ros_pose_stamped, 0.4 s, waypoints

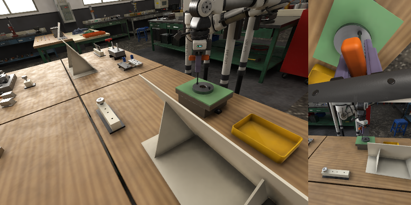R 523 218 171, 0 0 -100, -81 -59 0, 17. Base. Camera 1045 574 429, -49 -66 -56, -75 65 -11
pose: {position: {x: 0.5231, y: 0.2182, z: 0.1706}, orientation: {x: -0.892, y: 0.452, z: 0.001, w: 0.002}}
gripper: {position: 0.0171}
base: {forward: 0.0000, left: 0.0000, turn_left: 0.000}

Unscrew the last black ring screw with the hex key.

pose: {position: {x: 0.5231, y: 0.2182, z: 0.1746}, orientation: {x: -0.661, y: 0.750, z: 0.004, w: 0.002}}
gripper: {position: 0.0005}
base: {forward: -0.0001, left: 0.0000, turn_left: 0.000}
